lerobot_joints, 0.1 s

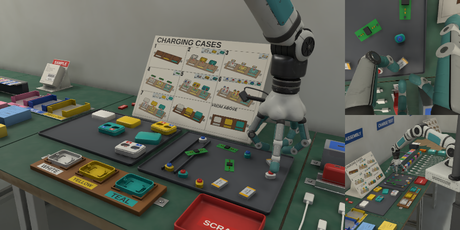R joints 3 70 62 0 49 37, 733 -36 43, 0 0 -100, 77 -64 0, 30, tips 0 -23 132, 111 -36 131, 14 18 132, -14 19 132, -113 -37 129. Torso joints 781. Base. Camera 136 -395 370, 57 74 -35, 79 -61 2
{"j1.pos": 3.1, "j2.pos": 69.5, "j3.pos": 62.1, "j4.pos": -0.2, "j5.pos": 48.5, "j6.pos": 36.9, "grip.pos": 19, "thumb_x.pos": 0.0, "thumb_y.pos": -23.4, "thumb_z.pos": 132.4, "index_x.pos": 111.4, "index_y.pos": -35.9, "index_z.pos": 130.6, "middle_x.pos": 13.7, "middle_y.pos": 18.3, "middle_z.pos": 132.3, "ring_x.pos": -14.0, "ring_y.pos": 18.6, "ring_z.pos": 132.2, "little_x.pos": -112.7, "little_y.pos": -36.8, "little_z.pos": 129.3, "t1.pos": 781.3, "forward.pos": 0.0, "left.pos": 0.0, "turn_left.pos": 0.0}

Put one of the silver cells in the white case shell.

{"j1.pos": 3.1, "j2.pos": 69.8, "j3.pos": 62.0, "j4.pos": -0.2, "j5.pos": 48.4, "j6.pos": 36.9, "grip.pos": 19, "thumb_x.pos": 0.0, "thumb_y.pos": -23.6, "thumb_z.pos": 132.3, "index_x.pos": 113.1, "index_y.pos": -36.3, "index_z.pos": 128.7, "middle_x.pos": 14.2, "middle_y.pos": 18.7, "middle_z.pos": 132.5, "ring_x.pos": -14.1, "ring_y.pos": 18.5, "ring_z.pos": 132.4, "little_x.pos": -113.0, "little_y.pos": -37.0, "little_z.pos": 129.0, "t1.pos": 781.2, "forward.pos": 0.1, "left.pos": 0.1, "turn_left.pos": 0.0}
